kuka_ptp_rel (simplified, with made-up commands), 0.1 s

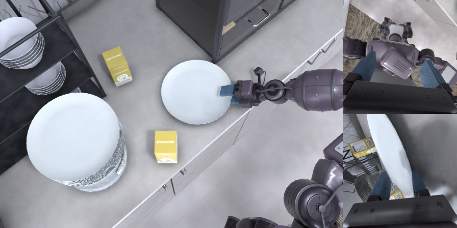R joints 117 139 -133 127 -26 1 -163, 472 -523 37, 84 18 -51, -51 -9 -86, 44. L joints 161 48 -63 98 -31 108 -77, 318 -16 524, 0 0 -100, 0 -100 0, 94. Torso joints 160. Camera 407 -30 1067, 19 -31 -93, -90 -43 -4

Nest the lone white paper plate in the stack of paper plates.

R: PTP_REL {A1 0.08, A2 0.02, A3 -0.07, A4 -0.12, A5 -0.02, A6 0.16, A7 0.00}
R: GRIP(4.1)
